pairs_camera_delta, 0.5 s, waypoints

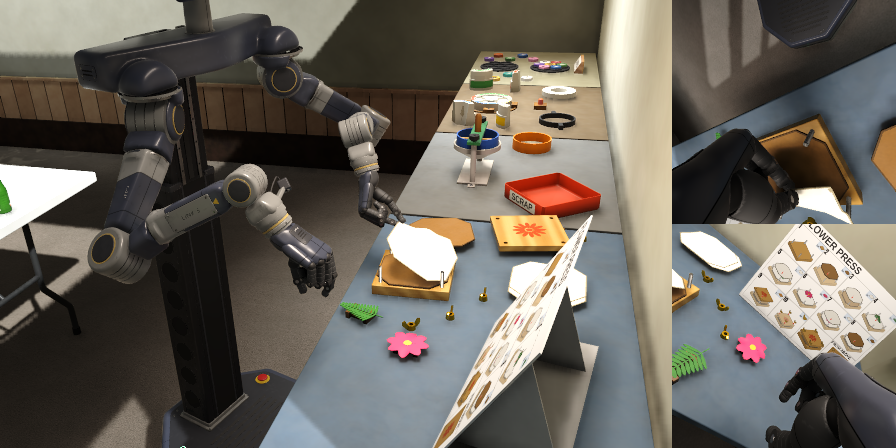R -41 123 1256, 5 90 44, 94 11 -33, 17, tips 14 24 124, 15 69 125, 7 43 74, -10 40 66, -21 39 60. L 145 -4 1570, 80 60 -4, 59 -80 -9, 0, tips 15 -37 125, 17 -50 125, 7 -45 65, -10 -43 58, -21 -41 52. Base. Camera 1658, -5 -90 -44

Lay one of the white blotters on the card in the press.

R: position x=+0 y=+0 z=+0 rotation rx=+0.1 ry=+0.0 rz=+0.0 grip=+1 thumb thumb_x=+0 thumb_y=+0 thumb_z=+0 index index_x=+0 index_y=+0 index_z=+0 middle middle_x=+0 middle_y=+0 middle_z=+0 ring ring_x=+0 ring_y=+0 ring_z=+0 little little_x=+0 little_y=+0 little_z=+0 | L: position x=+2 y=-8 z=+2 grip=+16 thumb thumb_x=+0 thumb_y=+14 thumb_z=-1 index index_x=-2 index_y=-17 index_z=+0 middle middle_x=+0 middle_y=+1 middle_z=+5 ring ring_x=+0 ring_y=+2 ring_z=+3 little little_x=+1 little_y=+2 little_z=+3 | base forward=+0 left=+0 turn_left=+0.0
